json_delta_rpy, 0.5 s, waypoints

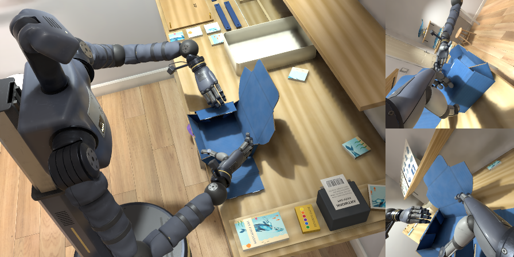R 494 -3 883, -12 98 -14, 99 12 1, 96, tips 15 -36 106, 21 130 107, 4 130 108, -12 131 104, -31 125 83. L 508 204 874, 39 -24 -89, 9 97 -22, 49, tips 15 -12 124, 22 -69 125, 4 -82 126, -13 -83 121, -27 -84 109. Base. Camera 350 -925 2030, 3 66 -75, 97 -19 -13

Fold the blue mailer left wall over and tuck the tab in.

{"right": {"position": {"x": -27.8, "y": -4.8, "z": -22.2}, "rotation": {"roll": 0.2, "pitch": -6.8, "yaw": 3.3}, "thumb": {"thumb_x": 0.0, "thumb_y": -0.2, "thumb_z": -0.1}, "index": {"index_x": 0.2, "index_y": 0.5, "index_z": -0.4}, "middle": {"middle_x": 0.1, "middle_y": 0.0, "middle_z": -0.1}, "ring": {"ring_x": -4.0, "ring_y": -1.3, "ring_z": 1.6}, "little": {"little_x": 0.1, "little_y": 0.0, "little_z": 0.0}}, "left": {"position": {"x": 5.0, "y": 2.4, "z": 2.5}, "rotation": {"roll": -13.6, "pitch": 5.4, "yaw": -0.7}, "grip": 0.56, "thumb": {"thumb_x": 0.1, "thumb_y": 0.1, "thumb_z": 0.0}, "index": {"index_x": -0.4, "index_y": -11.3, "index_z": 0.7}, "middle": {"middle_x": 0.0, "middle_y": -0.2, "middle_z": 0.0}, "little": {"little_x": 0.4, "little_y": 0.1, "little_z": 0.8}}}
